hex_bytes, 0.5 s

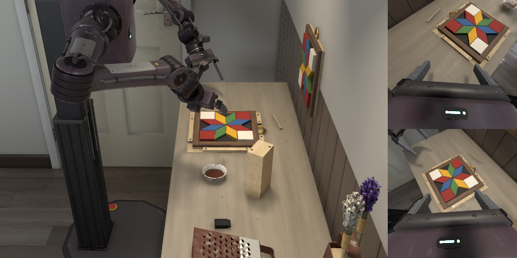R 30 765 1325, 34 72 61, 87 0 -49, 110. L 49 846 1666, 40 73 -55, -81 0 -59, 110. Base. Camera 939, -1 54 84, 100 2 0

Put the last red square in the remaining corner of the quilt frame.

done
